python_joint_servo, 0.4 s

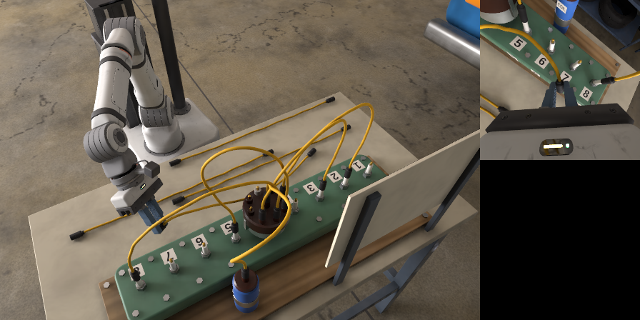R joints 30 14 86 25 56 -77, 615 -230 135, 55 9 -83, 52 -81 25, 15. Torso joints 196. Base. Camera 1095 -310 867, -55 36 -76, 57 82 -3
arm.servo_j([0.525, 0.236, 1.506, 0.442, 0.976, -1.336])
arm.gripper.move(0.015)
torso.move(0.196)
base.move(0.000, 0.000, 0.000)

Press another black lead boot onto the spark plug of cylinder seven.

arm.servo_j([0.563, 0.257, 1.517, 0.712, 0.860, -1.312])
arm.gripper.move(0.000)
